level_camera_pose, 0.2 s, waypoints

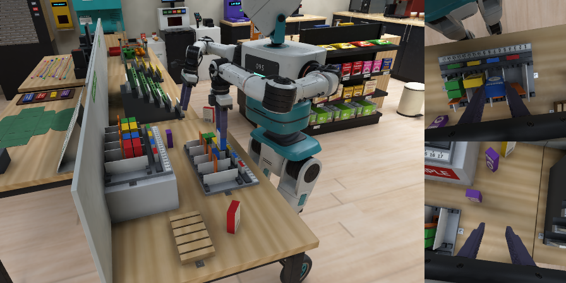R -157 543 1348, -24 97 -8, -31 0 95, 50. L 22 533 1033, 0 100 0, 31 0 -95, 43. Base. Camera 706, -1 49 87, 100 3 0
R461636587476597492469500595050 L506633508500600500531500405043 B500500500

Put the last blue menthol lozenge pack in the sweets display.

L506638508500600500531500405040
